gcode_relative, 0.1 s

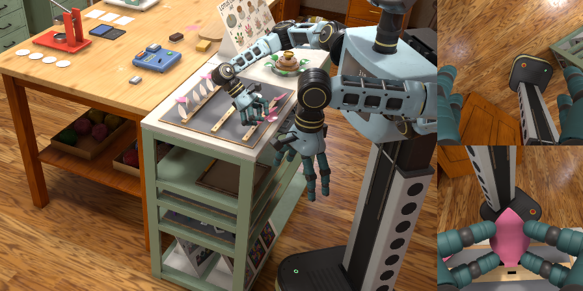R 288 -255 919, -56 50 -66, 68 74 -1, 23, tips 19 -20 108, 19 19 109, -19 18 107, -19 -18 108. L 431 349 1190, 0 0 -100, 24 -97 0, 112, tips 19 66 131, 19 -66 131, -19 -66 131, -19 66 131. Base. Camera 855 1163 1918, -22 -78 -59, -97 25 3

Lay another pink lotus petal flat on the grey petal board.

T1 G91 G1 X-0.1 Y-0.4 Z-0.9 A0.0 B0.0 C0.0 S19.1
